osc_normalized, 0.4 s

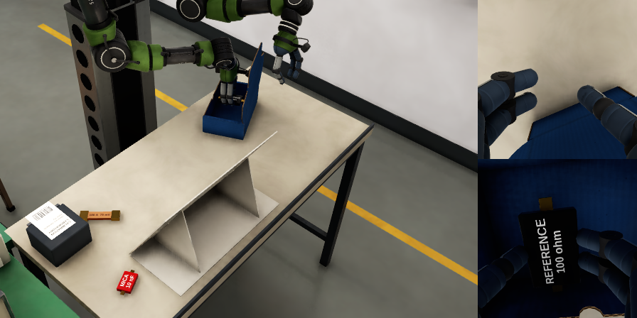R 237 214 860, 9 5 -100, 49 -87 0, 41, tips 0 -34 145, 12 24 146, -12 24 146. L 411 286 1007, 21 0 -98, 0 -100 0, 35, tips 0 26 146, 12 -25 147, -12 -25 147. Base. Camera 1246 -901 2012, -47 55 -69, 73 69 5

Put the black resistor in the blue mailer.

[0.000, 0.009, -0.189, -0.009, 0.008, 0.004, 0.58, 0.000, 0.000, 0.000, 0.000, 0.000, 0.000, 0.000, 0.000, 0.000, 0.000, 0.000, 0.000, 0.000, 0.000, 0.000, 0.45, 0.000, 0.000, 0.000, 0.000, 0.000, 0.000, 0.000, 0.000, 0.000, 0.000, 0.000, 0.000]
